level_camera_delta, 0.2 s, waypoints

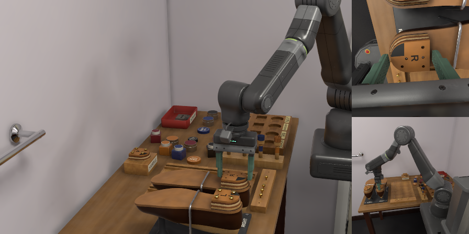R 140 618 1198, 0 100 -1, -95 0 30, 72. Base. Camera 783, -1 35 94, 100 4 0

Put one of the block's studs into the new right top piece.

R501489502500499500507
